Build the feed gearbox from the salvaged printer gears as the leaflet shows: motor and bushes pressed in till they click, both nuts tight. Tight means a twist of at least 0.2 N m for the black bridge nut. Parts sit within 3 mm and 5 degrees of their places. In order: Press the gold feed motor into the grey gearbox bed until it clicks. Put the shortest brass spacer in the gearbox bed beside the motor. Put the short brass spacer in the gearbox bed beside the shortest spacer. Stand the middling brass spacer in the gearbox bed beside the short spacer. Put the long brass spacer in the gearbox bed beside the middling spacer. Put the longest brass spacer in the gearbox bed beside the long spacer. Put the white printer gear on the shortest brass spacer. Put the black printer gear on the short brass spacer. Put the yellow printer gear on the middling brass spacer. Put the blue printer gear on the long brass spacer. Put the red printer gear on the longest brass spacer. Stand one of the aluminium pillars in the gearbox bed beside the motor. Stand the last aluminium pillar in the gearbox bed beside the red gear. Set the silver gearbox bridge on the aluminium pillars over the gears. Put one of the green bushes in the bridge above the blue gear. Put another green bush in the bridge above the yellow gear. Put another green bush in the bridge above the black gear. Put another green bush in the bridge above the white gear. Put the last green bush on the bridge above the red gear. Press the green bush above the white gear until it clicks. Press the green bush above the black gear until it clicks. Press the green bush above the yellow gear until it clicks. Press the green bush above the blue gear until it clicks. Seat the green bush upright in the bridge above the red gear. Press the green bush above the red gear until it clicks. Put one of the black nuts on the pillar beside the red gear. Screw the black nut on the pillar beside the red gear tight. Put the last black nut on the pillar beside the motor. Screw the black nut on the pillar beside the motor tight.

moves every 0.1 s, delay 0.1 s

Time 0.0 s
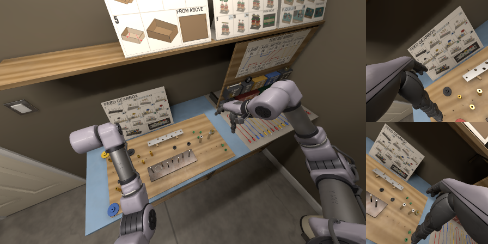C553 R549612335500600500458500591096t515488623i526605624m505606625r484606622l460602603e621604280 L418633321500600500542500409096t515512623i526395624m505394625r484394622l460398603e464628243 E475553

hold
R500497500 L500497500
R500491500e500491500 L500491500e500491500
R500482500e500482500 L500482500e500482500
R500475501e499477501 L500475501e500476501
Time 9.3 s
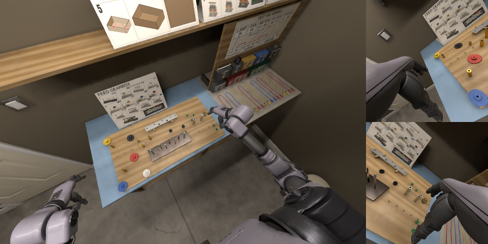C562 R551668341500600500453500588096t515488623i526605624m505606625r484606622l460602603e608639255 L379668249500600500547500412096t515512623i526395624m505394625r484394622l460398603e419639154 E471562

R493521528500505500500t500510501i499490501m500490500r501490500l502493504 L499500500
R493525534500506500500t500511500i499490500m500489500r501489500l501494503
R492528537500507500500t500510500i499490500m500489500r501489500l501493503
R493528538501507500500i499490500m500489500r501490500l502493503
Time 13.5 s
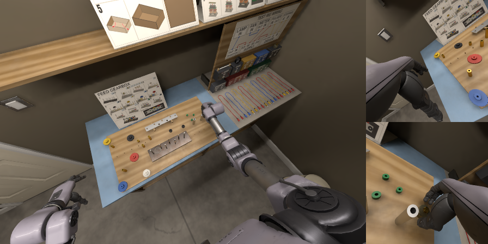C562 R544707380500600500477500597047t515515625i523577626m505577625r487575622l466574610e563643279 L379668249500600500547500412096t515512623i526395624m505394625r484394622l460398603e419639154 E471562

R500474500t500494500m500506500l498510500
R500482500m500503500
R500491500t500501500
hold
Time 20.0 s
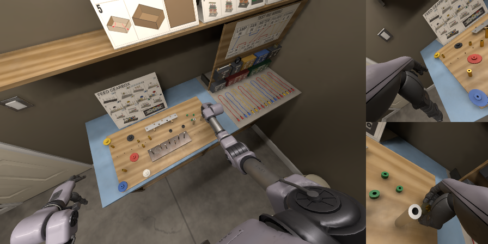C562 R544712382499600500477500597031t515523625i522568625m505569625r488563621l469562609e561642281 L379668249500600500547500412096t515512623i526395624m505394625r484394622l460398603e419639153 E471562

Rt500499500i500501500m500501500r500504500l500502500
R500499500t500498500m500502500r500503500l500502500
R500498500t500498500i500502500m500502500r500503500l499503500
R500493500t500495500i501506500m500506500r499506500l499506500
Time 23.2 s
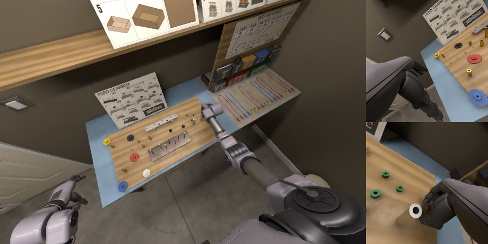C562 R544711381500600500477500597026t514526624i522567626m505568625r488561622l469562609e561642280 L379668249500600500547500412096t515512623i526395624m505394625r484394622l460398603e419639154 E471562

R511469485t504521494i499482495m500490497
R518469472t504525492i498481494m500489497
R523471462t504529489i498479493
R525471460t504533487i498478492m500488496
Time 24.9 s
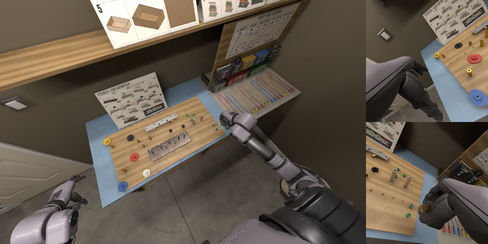C562 R567680342500600500477500597026t514526624i522566626m505568625r488560622l469561609e616634249 L379668249500600500547500412096t515512623i526395624m505394625r484394622l460398603e419639154 E471562

B502528512
B503538517
B504548521
B504556525
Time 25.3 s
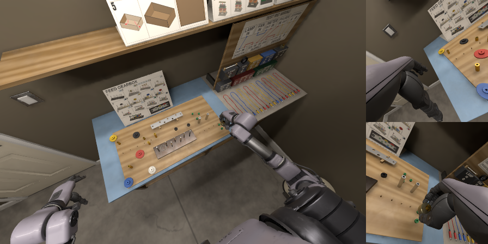C562 R567676342500600500475500597026t515526624i522566626m505568625r488560622l469561609e618631250 L381664245500600500549500413096t515512623i526395624m505394625r484394622l460398603e423636150 E471562

B504563527
B504568529
B504569530
B504570531
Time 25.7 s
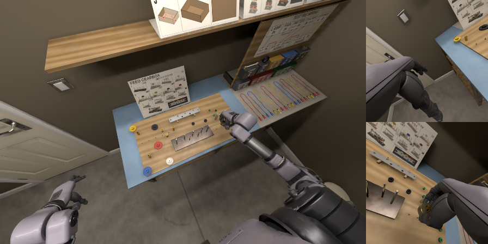C562 R561678344500600500474500597026t515526624i522566626m505567625r488560622l469561609e613632252 L376665246500600500550500413096t515512623i526395624m505394625r484394622l460398603e419637151 E471562

B504568530
B504563528
B504559526
B503551522
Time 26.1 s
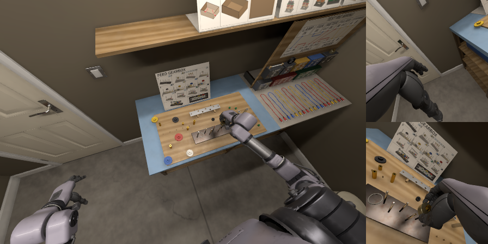C562 R563678342500600500475500597026t516526624i522566626m505567625r488560622l469561609e614632249 L377666244500600500549500413096t515512623i526395624m505394625r484394622l460398603e420637150 E471562

B503542518
B502531514
B502520510
B501509505
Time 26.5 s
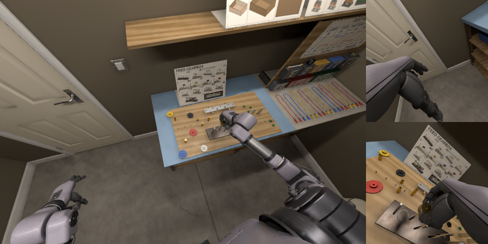C562 R561679341500600500475500597026t516526624i522566626m505567625r488560622l469561609e613634249 L376667243500600500550500413096t515512623i526395624m505394625r484394622l460398603e419638148 E471562

Rm500487495
hold
hold
hold
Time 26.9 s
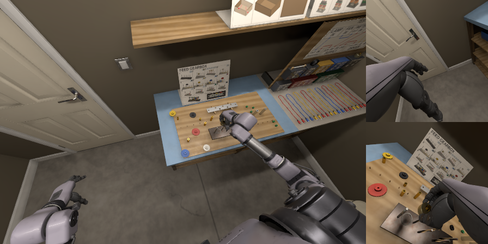C561 R566675341500600500476500597026t516526624i522566626m505567625r488560622l469561609e616630248 L379663246500600500548500412096t515512623i526395624m505394625r484394622l460398603e420634151 E471562

hold
R498504499501500499500
R496508497502500499500
R495510496503500499500
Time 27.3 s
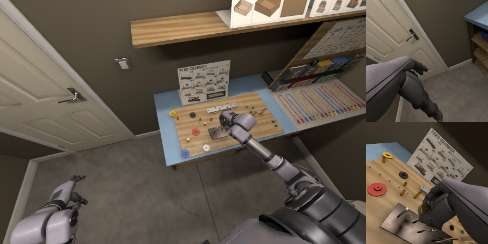C561 R565676341501600501476499597026t516526624i522566626m505567625r488560622l469561609e615631248 L379663246500600500548500412096t515512623i526395624m505394625r484394622l460398603e420635151 E471562

R497512497503500498500
R498520498
R498528499
R500532500
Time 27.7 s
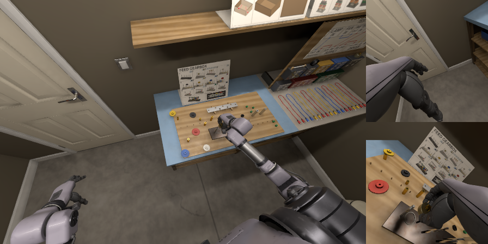C561 R564683340503600504476497597026t516526624i522566626m505567625r488560622l469561609e609636243 L379663246500600500548500412096t515512623i526395624m505394625r484394622l460398603e420635151 E471562

R500533500
R500533500
R500530500501500500500
R500519500
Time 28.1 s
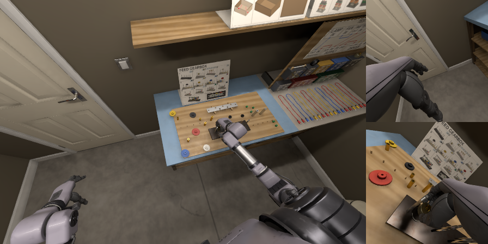C561 R564697340503600504476497597026t516526624i522566626m505567625r488560622l469561609e601641240 L379663246500600500548500412096t515512623i526395624m505394625r484394622l460398603e421635151 E471562

hold
hold
hold
hold
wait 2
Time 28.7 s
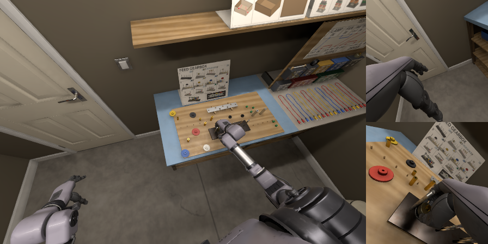C561 R564700340503600505476496597026t516526624i522566626m505567625r488560622l469561609e599643239 L379663246500600500548500412096t515512623i526395624m505394625r484394622l460398603e420635151 E471562

R501500500
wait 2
Rt504531489m500487494
hold
R500500501
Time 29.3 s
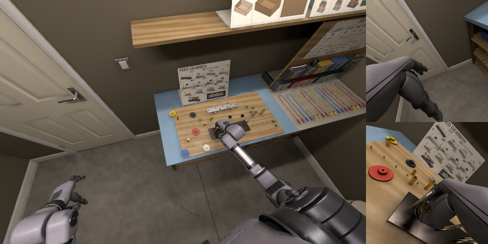C561 R564700340503600505476496597026t516525624i522566626m505567625r488560622l469561609e599643239 L379663246500600500548500412096t515512623i526395624m505394625r484394622l460398603e420635151 E471562

R500503501
R500504500
R500505499
R500504500
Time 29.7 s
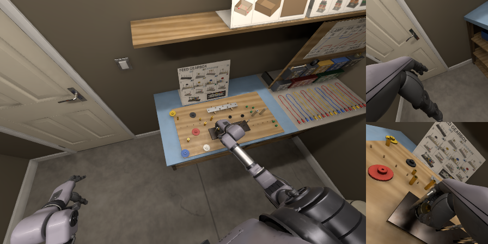C561 R564701340503600505476496597026t516525624i522566626m505567625r488560622l469561609e598643239 L379663246500600500548500412096t515512623i526395624m505394625r484394622l460398603e420635151 E471562

R500505501
R500503501
R500502500
hold
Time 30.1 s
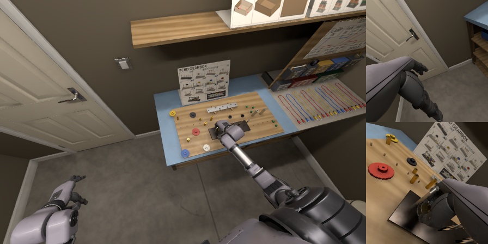C561 R564703340503600505476496597026t516525624i522566626m505567625r488560622l469561609e597643239 L379663246500600500548500412096t515512623i526395624m505394625r484394622l460398603e420635151 E471562

hold
R500504500
R500506500
R500508499
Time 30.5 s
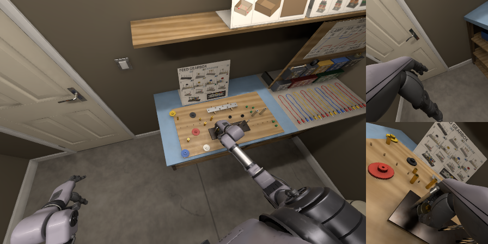C561 R564704340503600505476496597026t516525624i522565625m505566624r488560622l469561609e597643239 L379663246500600500548500412096t515512623i526395624m505394625r484394622l460398603e420635151 E471562

R500510499t503533488
R501510499499500499500
Rt503535486i498481493m500492498
R501505499
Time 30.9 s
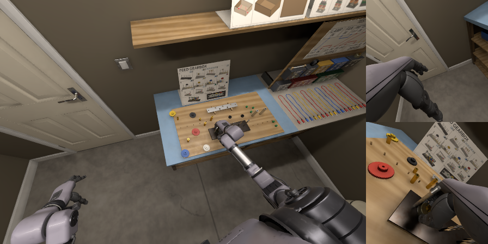C561 R564704340503600504476497597026t516524624i522564625m505565624r488560622l469561609e596644239 L379663246500600500548500412096t515512623i526395624m505394625r484394622l460398603e420635151 E471562

R501502498500500500500
R501499499
R501497499
R500495500t503534487m500489496
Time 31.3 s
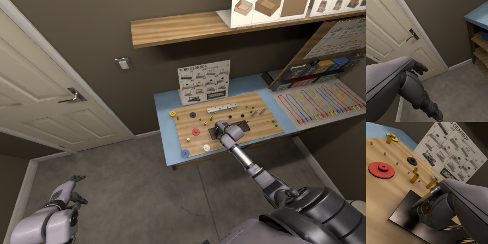C561 R564704340503600504476497597026t515525624i522566625m505567625r488560622l469561609e597643239 L379663246500600500548500412096t515512623i526395624m505394625r484394622l460398603e420635151 E471562

R500494500
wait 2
Rt503532488i498478492
hold
Rt502525492i499483495m500490497
R500497501t501509498i500494499m500497499
R500498501t500500499i500501500m500501500
Rt500499500r500501500l500501500
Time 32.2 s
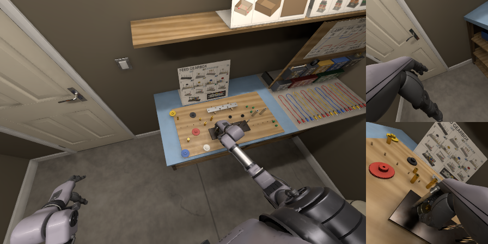C561 R564703340503600504476497597027t515526624i522567626m505568626r488560622l469561609e597643239 L379663246500600500548500412096t515512623i526395624m505394625r484394622l460398603e420634151 E471562

Ri500501500m500501500r500502500l500502500
R500498501t500500499m500501500
R500496500t500499500i500503500m500503500r500504500l499504500
R500485500t500495499i501506499m500506499r499509500l498508500
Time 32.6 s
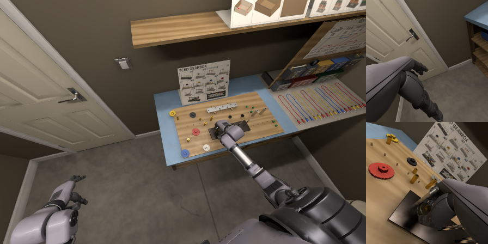C561 R564703340503600504476497597031t515523624i522569626m505570626r488562622l469563609e597643239 L379663246500600500548500412096t515512623i526395624m505394625r484394622l460398603e420635151 E471562

R500474500t500491500i501508499m500509499r499512500l497514500
R500463501i501507499r499512500
R499455501500501500500t500496501m500504500r499509500l498509500
R497450503500503500500i500502500m500500501
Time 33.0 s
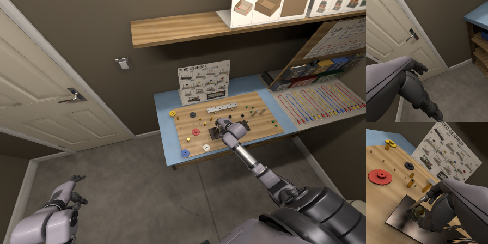C561 R564693340503600505476496597046t515516624i523576625m505578625r487573622l466575610e602641240 L379663246500600500548500412096t515512623i526395624m505394625r484394622l460398603e420635151 E471562

R494454505500505500500m500499500
R487466511500509500500t500501500
R481480515500512501500
R477493518501515501500
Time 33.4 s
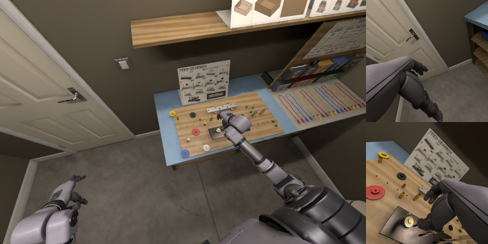C561 R562675342504600505483496598048t515515625i523578625m505578625r486578622l465579610e605638245 L379663246500600500548500412096t515512623i526395624m505394625r484394622l460398603e420635151 E471562

R477503519501517500500
R476513518501517500500
R475520518502516500500
R477523517502516500500
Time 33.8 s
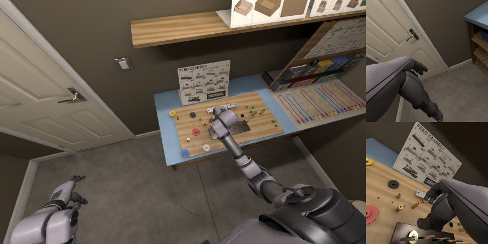C561 R552675350503600505506495600048t515515624i523578625m505578625r486578622l465579610e581647250 L379663246500600500548500412096t515512623i526395624m505394625r484394622l460398603e421635151 E471562

R477523517502516500500
R477523518502515500500
R477523518502515500500
R477523518502516501500
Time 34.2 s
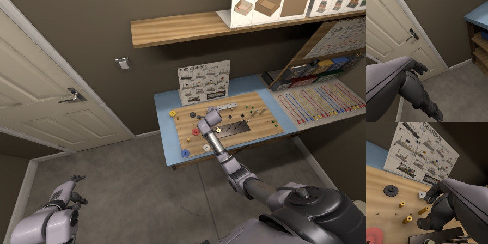C561 R543684357504600507528492596048t515515624i523578625m505578625r486578622l465579610e562648254 L379663246500600500548500412096t515512623i526395624m505394625r484394622l460398603e421635151 E471562

R478521516502515501500
R481518513501512500500
R486513510501509500500
R493507505
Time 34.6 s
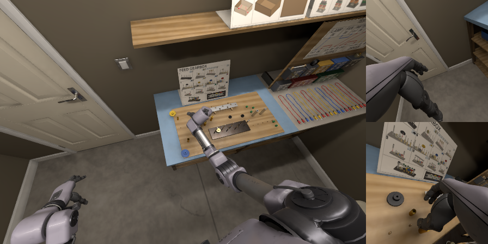C561 R535693364505600508548491588048t515515624i523578625m505578625r486578622l465579610e548645262 L379663246500600500548500412096t515512623i526395624m505394625r484394622l460398603e421635151 E471562

hold
hold
hold
R502511502t500502500i500499500m500499500r500498500l500499500
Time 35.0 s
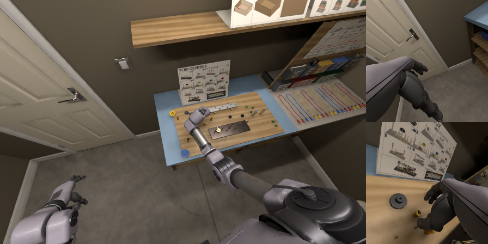C561 R533695365505600508551491585048t515515624i523578625m505578625r486578622l465579610e546644264 L379663246500600500548500412096t515512623i526395624m505394625r484394622l460398603e420635151 E471562

R502521503t500505500i500495500m500495500r500495500l501496500
R502524503
R501520503t500505500i500495500m500495500r500495500l501496500
R501514501t500504500i500496500m500495500r500495500l501496500
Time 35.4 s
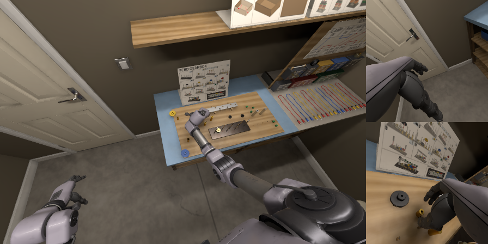C561 R533701366505600508551491586040t515519624i523575625m505574625r487575622l466576610e546643265 L379663246500600500548500412096t515512623i526395624m505394625r484394622l460398603e420635151 E471562

R500509501t500504500i500496500r500495500l501496500
R500505500t500504500i500496500m500496500r500495500l501496500
Rt500504500i500496500m500496500r500495500l501496500
R500501500t500504500i500496500m500496500r500495500l501496500
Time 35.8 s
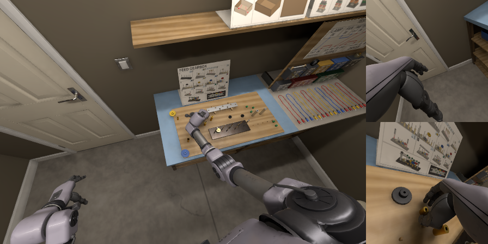C561 R534705367505600508551491586031t515523624i523570625m505569625r487569622l467572610e545642266 L379663246500600500548500412096t515512623i526395624m505394625r484394622l460398603e420635151 E471562

Rt500504500i500496500m500496500r500495500l501495500
Rt500505500i500496500m500496500r500495500l501495500
Rt500505500i500496500m500496500r500495500l501494500
Rt500505500i500496500m500495500r500495500l501494500
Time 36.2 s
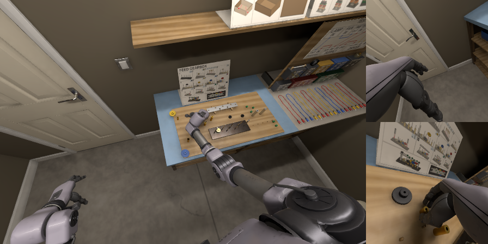C561 R534706367505600508551491586021t515528624i522565625m505564625r488563622l468566610e545642267 L379663246500600500548500412096t515512623i526395624m505394625r484394622l460398603e420635151 E471562

Rt500505500i500496500m500495500r500495500l501494500
Rt500505500i500496500m500495500r500495500l501494500
Rt500505500i500495500m500495500r500495500l501494500
Rt500500499i500495500m500501500r500495500l501494500
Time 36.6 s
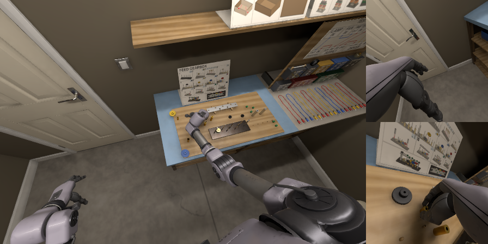C561 R534706367505600508551491586011t515533625i522560625m505559625r488557622l469559610e545642267 L379663246500600500548500412096t515512623i526395624m505394625r484394622l460398603e420635151 E471562

Rt500503499i500499500m500499500r500498500l501497500
R500498500t501510497i500497499m500497499
R501487500t501516495i500495498m500495498
R502474499t501513496
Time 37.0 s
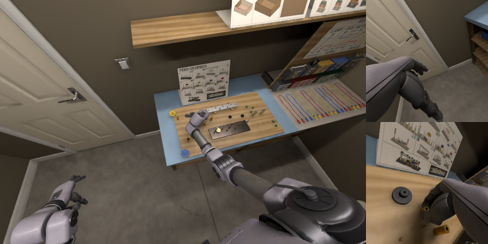C561 R534706367505600508551491586009t515534624i521558626m505559626r489553622l471554610e545642266 L379663246500600500548500412096t515512623i526395624m505394625r484394622l460398603e420635151 E471562

R510465494500496500500t501512496i500494497m500494497r500499500
R519463488500491500500t501512496i499493497m500493497
R529467482500487500500t501514496
R534473479499484500500t501516495i499492498m500492497
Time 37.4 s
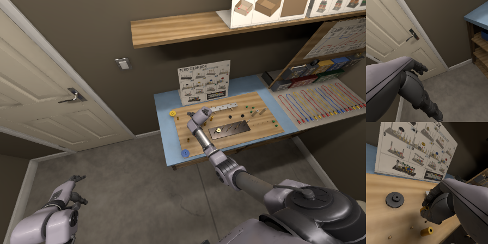C561 R537693364504600509546490588007t515536624i521558625m505559626r489553622l471554610e551646261 L379663246500600500548500412096t515512623i526395624m505394625r484394622l460398603e420634150 E471562

R537478477499483500500
R538479477499482500500i499491497
R538480476500482500500
R538481476500482500500
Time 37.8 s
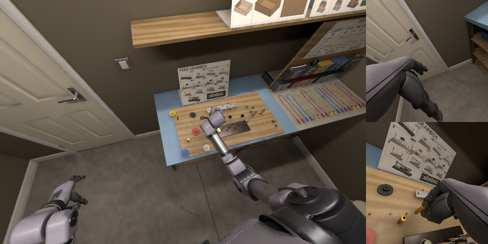C561 R551683355502600509524491597006t515537624i521558626m505559626r489552622l471554610e573648251 L379663246500600500548500412096t515512623i526395624m505394625r484394622l460398603e420634150 E471562

R538484476500483500500
R536489478499484500500
R529498482499486500500
R521505487499489500500
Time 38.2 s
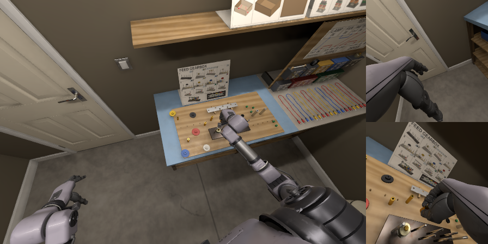C561 R566676345501600509499491600006t515537624i521558625m505559626r489552622l471554610e606638245 L379663246500600500548500412096t515512623i526395624m505394625r484394622l460398603e420634150 E471562

R511506493500495501500
hold
hold
hold
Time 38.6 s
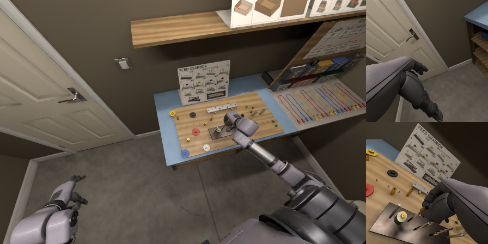C561 R572678341500600509490491599006t515537624i521558625m505559626r489552622l471554610e619628243 L379663246500600500548500412096t515512623i526395624m505394625r484394622l460398603e420634151 E471562

R499503500501500497500
R498505499502500494500m500491496
hold
R500501499501500498500
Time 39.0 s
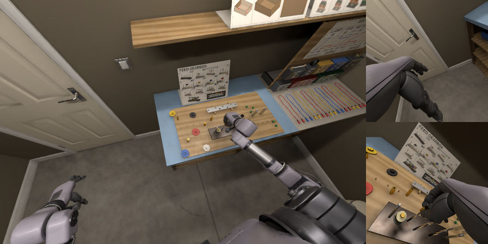C561 R571679341503599510489490599006t515537624i521558625m505559626r489552622l471554610e615632242 L379663246500600500548500412096t515512623i526395624m505394625r484394622l460398603e420635151 E471562

R501500500
hold
hold
R500500500
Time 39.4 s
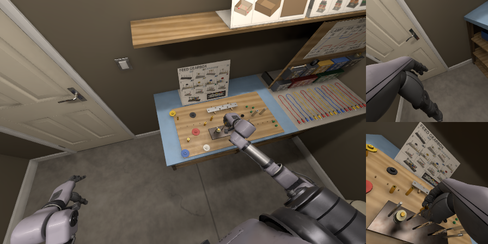C561 R571679341505599511489489599006t515537624i521558625m505559626r489552622l471554610e614633241 L379663246500600500548500412096t515512623i526395624m505394625r484394622l460398603e420635151 E471562

R499502500
R499503500
R500504500
R500504500
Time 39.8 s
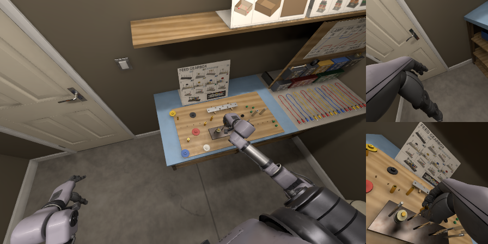C561 R571680341505599511489489599006t515537624i521558625m505559626r489552622l471554610e613633241 L379663246500600500548500412096t515512623i526395624m505394625r484394622l460398603e420635151 E471562

R500505500
hold
R500501500
hold
